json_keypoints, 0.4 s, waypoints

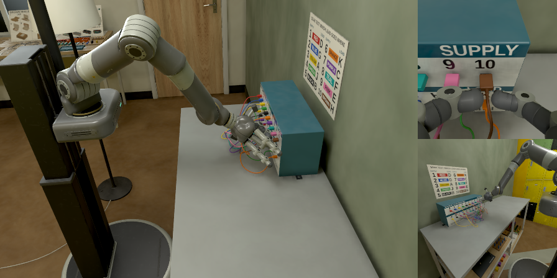R 758 -73 155, 85 -4 -53, -7 -100 -4, 8, tips 0 -17 158, 30 123 159, 0 15 160, -30 122 159. Base. Camera 477 -1133 893, 3 83 -55, 100 -7 -5
{"arm": {"points": [656.7, -68.8, 218.7, 759.2, -59.6, 155.4, 757.3, -87.3, 154.4], "thumb": [0.0, -16.6, 157.5], "index": [30.3, 122.9, 158.7], "middle": [0.0, 14.5, 160.2], "ring": [-30.3, 122.4, 159.1]}, "base": [0.0, 0.0, 0.000]}

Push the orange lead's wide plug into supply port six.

{"arm": {"points": [657.9, -68.4, 218.0, 760.2, -63.6, 154.6, 758.7, -83.8, 153.9], "thumb": [0.0, -9.4, 158.0], "index": [30.3, 125.2, 156.7], "middle": [0.0, 6.2, 160.2], "ring": [-30.3, 125.1, 156.4]}}
